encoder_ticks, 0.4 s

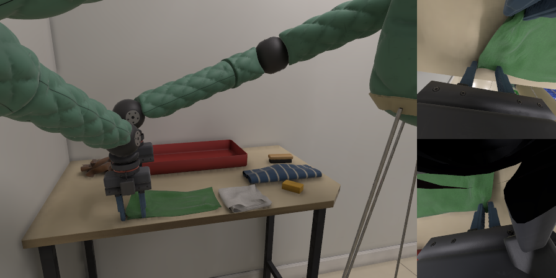R joints 69 -10 -103 65 76 -74 -75, 680 350 50, -4 -2 -100, 43 90 -3, 10. L joints 60 66 -98 108 67 -60 21, 597 405 14, -2 -5 -100, -46 -88 6, 41. Torso joints 865. Base. Camera -55 697 417, 73 -62 -28, -65 -76 0
2833,1935,875,2788,2914,1201,1193,10,2730,2795,933,3280,2812,1369,2289,41,865,0,0,2048

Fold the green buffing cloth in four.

2833,1935,875,2789,2914,1201,1193,5,2727,2795,936,3276,2835,1380,2270,23,865,0,0,2048
